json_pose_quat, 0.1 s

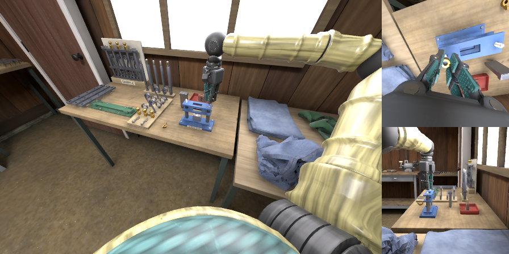R 627 -333 187, -1 -1 -100, 95 32 -1, 15. Base. Head -21 42. Camera 128 -31 513, 69 -27 -67, -37 -93 0
{"arm": {"position": [0.627, -0.333, 0.187], "rotation": [0.001, -0.584, -0.812, 0.004], "gripper": 0.015}, "base": [0.000, 0.000, 0.000], "head": [-0.375, 0.739]}

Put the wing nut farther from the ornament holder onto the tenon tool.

{"arm": {"position": [0.627, -0.332, 0.181], "rotation": [-0.001, -0.584, -0.812, 0.003], "gripper": 0.007}}
